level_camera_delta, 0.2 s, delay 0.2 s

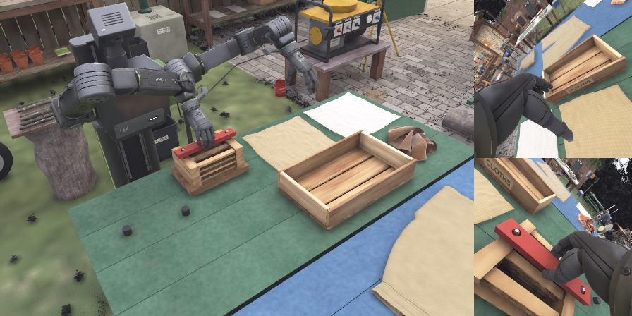R -148 723 1062, 0 100 -1, 58 -1 -81, 26, tips 12 20 104, 17 59 106, 3 58 106, -10 59 102, -23 53 92. L 173 607 1185, -1 100 0, -75 0 66, 81, tips 13 10 103, 18 -89 104, 3 -90 105, -11 -90 102, -24 -88 86. Base. Camera 858, -4 60 80, 100 6 0

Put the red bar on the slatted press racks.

R500510501500500500485t501534485i500478492m501487496r500496499l500500500 L500500500 B500500500
